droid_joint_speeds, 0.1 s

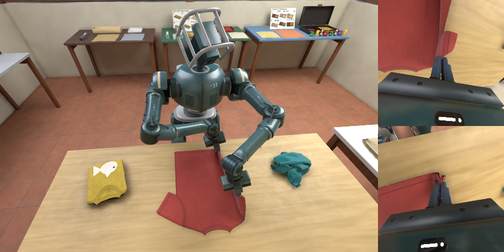R joints 87 8 -105 118 -107 62 -67, 274 89 38, 1 30 -95, -1 95 30, 5. L joints 95 13 -104 68 -93 90 -124, 562 109 96, 7 27 -96, -2 96 27, 4. Torso joints 349. Base. Camera 887 -144 842, -71 7 -70, 10 100 1

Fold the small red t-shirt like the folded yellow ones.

[-0.09, 0.32, -0.02, 0.21, -0.23, -0.25, -0.03, 0.94, -0.01, -0.54, -0.07, -0.38, -0.06, 0.17, 0.14, 0.94, 0.000, 0.000, 0.000, 0.00]
